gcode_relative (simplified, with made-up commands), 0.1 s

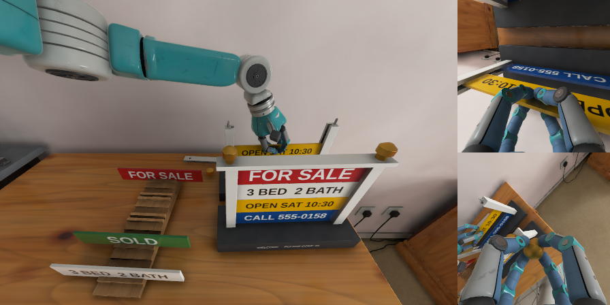R 457 -177 335, 44 11 -89, -81 -38 -44, 21, tips 0 -17 123, 17 0 123, 0 18 123, -17 0 123. L 546 80 159, 20 -36 -91, -93 23 -30, 6, tips 0 8 122, 8 0 122, 0 -11 122, -11 0 122. Base. Head 26 37. Camera 154 38 428, 72 35 -60, 44 -90 0

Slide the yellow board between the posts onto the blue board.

T1 G91 G1 X0.0 Y0.0 Z0.0 A0.0 B0.0 C0.0 S6.3
T2 G91 G1 X-0.7 Y0.5 Z-9.7 A0.0 B0.0 C0.0 S0.0
